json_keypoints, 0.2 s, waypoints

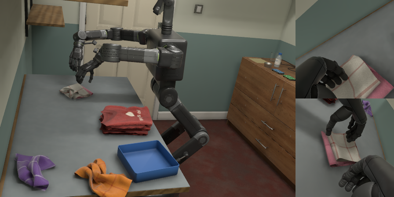R 497 -223 88, 1 6 -100, 17 98 6, 20, tips 15 30 125, 21 64 125, 4 64 125, -12 65 122, -27 67 110. L 465 -54 76, 8 3 -100, -94 -33 -9, 57, tips 15 -11 124, 21 -83 125, 4 -83 125, -12 -83 122, -28 -85 109. Base. Camera 586 1742 784, -26 -88 -40, -96 23 13
{"right": {"points": [496.2, -229.6, 207.7, 493.8, -242.0, 86.7, 500.8, -203.0, 89.1], "thumb": [15.0, 29.6, 124.5], "index": [20.7, 64.5, 125.4], "middle": [4.0, 64.1, 125.1], "ring": [-12.5, 65.1, 121.6], "little": [-27.1, 66.5, 109.6]}, "left": {"points": [455.2, -57.9, 195.8, 429.2, -66.7, 72.8, 501.4, -41.0, 79.7], "thumb": [15.2, -10.9, 124.4], "index": [21.1, -82.8, 125.0], "middle": [3.9, -82.9, 125.0], "ring": [-12.5, -83.1, 121.9], "little": [-27.7, -85.4, 109.4]}, "base": [0.0, 0.0, 0.000]}

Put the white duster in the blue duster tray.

{"right": {"points": [496.2, -229.3, 207.9, 493.8, -241.8, 86.9, 500.7, -202.8, 89.2], "thumb": [14.8, 29.6, 124.5], "index": [20.7, 64.9, 125.4], "middle": [4.0, 64.0, 125.2], "ring": [-12.5, 65.2, 121.6]}, "left": {"points": [455.6, -59.9, 187.5, 431.2, -69.8, 64.3, 501.5, -39.8, 71.9], "thumb": [15.5, -11.1, 124.3], "index": [21.1, -83.0, 125.0], "middle": [3.9, -83.0, 125.0], "ring": [-12.5, -83.2, 121.9], "little": [-27.6, -85.4, 109.4]}, "base": [0.0, 0.2, 0.000]}
